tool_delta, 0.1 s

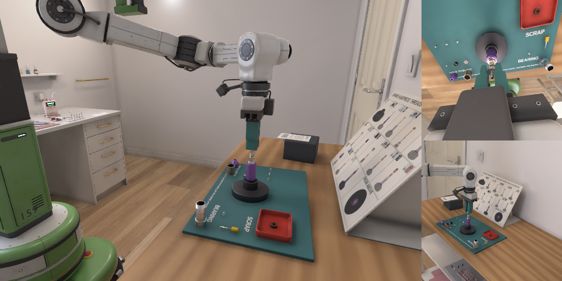R 105 190 588, 0 100 0, -32 0 -95, 15. Base. Camera 340, 0 29 96, 100 0 0

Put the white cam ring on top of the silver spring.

R500500511500500500496 B500500500
